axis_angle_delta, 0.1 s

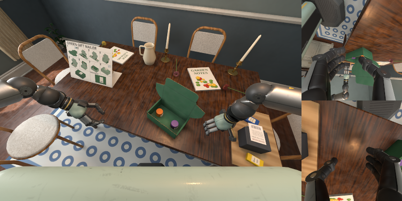R 357 -359 880, 0 1 -100, -2 100 1, 73, tips 0 -46 145, 23 44 147, 0 44 146, -23 45 147. L 401 268 951, -2 -64 -77, 100 -2 -1, 34, tips 0 27 145, 23 -24 146, 0 -25 147, -23 -25 147. Base. Head 0 55. Camera 126 0 1498, 57 0 -82, 0 -100 0

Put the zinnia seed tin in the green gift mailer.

right position: 0.7 -2.2 0.0; rotation: 0.00 0.01 -1.00 8.5; gripper: 7.4; thumb: 0.0 0.0 0.0; index: 0.0 0.0 0.0; middle: 0.0 0.0 0.0; ring: 0.0 0.0 0.0
left position: 0.0 0.0 0.0; rotation: 0.96 -0.26 0.02 0.1; gripper: 3.4; thumb: 0.0 -0.1 0.0; index: 0.0 0.0 0.0; middle: 0.0 0.0 0.0; ring: 0.0 0.0 0.0
head: 0.1 0.0
